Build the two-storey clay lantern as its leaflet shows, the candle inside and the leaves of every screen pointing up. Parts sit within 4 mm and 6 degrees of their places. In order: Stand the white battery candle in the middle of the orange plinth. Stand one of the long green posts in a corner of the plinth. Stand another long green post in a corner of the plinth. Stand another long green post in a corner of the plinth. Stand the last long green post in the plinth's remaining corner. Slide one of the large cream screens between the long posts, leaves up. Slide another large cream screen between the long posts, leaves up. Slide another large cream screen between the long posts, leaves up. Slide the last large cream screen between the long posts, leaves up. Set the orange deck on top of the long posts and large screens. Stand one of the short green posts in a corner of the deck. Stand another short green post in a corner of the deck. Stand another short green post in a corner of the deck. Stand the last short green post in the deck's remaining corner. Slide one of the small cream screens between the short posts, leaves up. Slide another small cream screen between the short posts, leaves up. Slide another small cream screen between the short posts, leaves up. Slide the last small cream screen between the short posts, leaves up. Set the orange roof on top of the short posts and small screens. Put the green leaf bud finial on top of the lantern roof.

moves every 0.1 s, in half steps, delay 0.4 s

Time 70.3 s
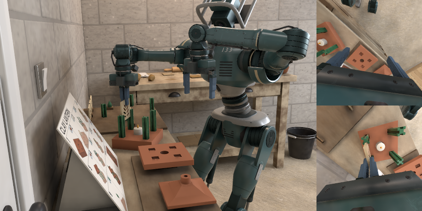C514 R463583570499600501596501471006e464536644 L535564526500600500564500423110e603519495

R500518500
R500510500
hold
hold
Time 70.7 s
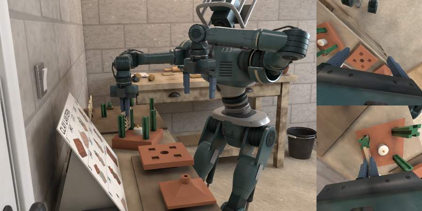C514 R463594570499600501596501471006e464542644 L534564525500600500564500423110e603519495

R500502500500500500525
Re500494500
hold
hold
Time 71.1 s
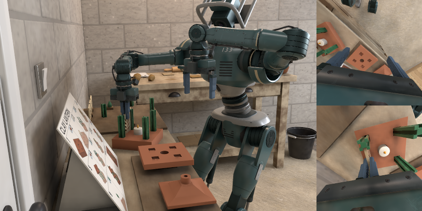C514 R462596570499600501596501471006e464543644 L535564526500600500564500423110e603519495

hold
hold
R500490500
R500476500
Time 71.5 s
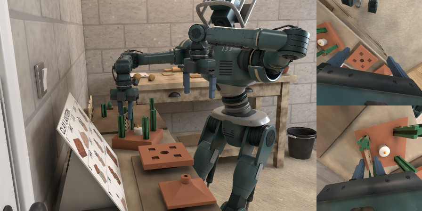C514 R462597570499600501596501472031e464542644 L535564526500600500564500423110e603518495

R497464506
R492458512500498500500
R476462530500494500500
R456472553500488500500
R442484573500486500500
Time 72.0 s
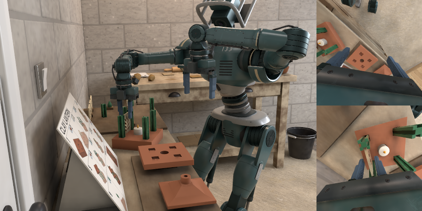C514 R462595570499600501596501471031e464541644 L535564526500600500564500423110e603518495

R435492583500484500500e499492574
R432498588501484501500
R430498587501484501500
R432498586500484500500
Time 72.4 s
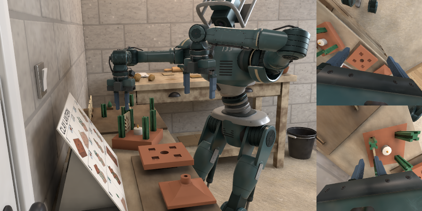C514 R458587576499600501597501476031e463539650 L535564525500600500564500423110e603518495

R429500588500484500500
R430500587501484501500
R430500587501484501500e513498550
R432502588501484501500e512494543
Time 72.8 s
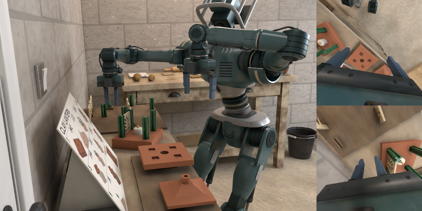C514 R444586594499600501599501487031e463538666 L535564526500600500564500423110e603519496

R433504587500484500500
R432510586500484500500
R433516584501484501500
R444524569501486501500
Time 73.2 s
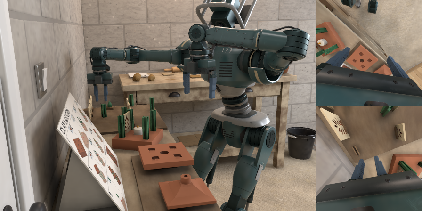C514 R429586612499600501600501499031e465539678 L535564525500600500564500423110e603519496

R459530550501490501500
R476530530
R491522514500498500500
R497514503
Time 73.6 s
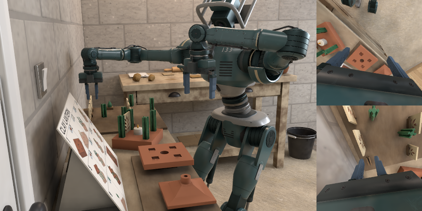C514 R415588631500600501599500511031e467539684 L535564526500600500564500423110e603519495

R499510499
R500506500
hold
R500500500
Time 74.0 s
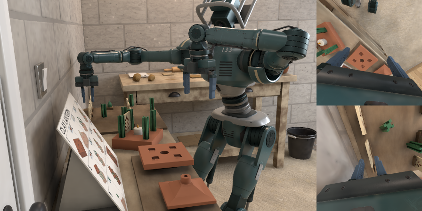C514 R409593638500600501599500515031e468541685 L535564526500600500564500423110e603519495

hold
hold
R501508499
R504516499
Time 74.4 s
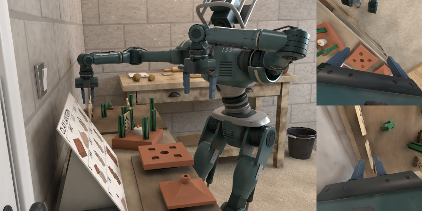C514 R409595638499600501599500516031e468542685 L535564526500600500564500423110e603519495

R503528500
R500534500
R500532500500498500500
R500526500
R500516500
R500508500
